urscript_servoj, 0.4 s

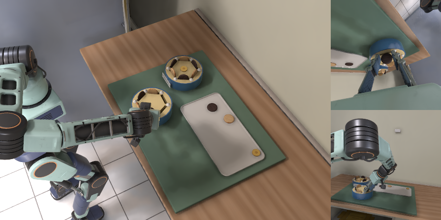R joints -62 -71 -107 113 -35 52 -79, 336 -282 97, 44 46 -77, -72 70 0, 40. Torso joints 392. Camera -89 -897 1180, 36 45 -82, 79 -62 1
servoj([-1.0807, -1.2307, -1.8614, 1.9691, -0.6092, 0.9090, -1.3719])
rq_move(181)
set_torso([0.392])

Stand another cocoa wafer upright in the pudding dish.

servoj([-1.0880, -1.2124, -1.8820, 1.9695, -0.5831, 0.8944, -1.3966])
rq_move(174)
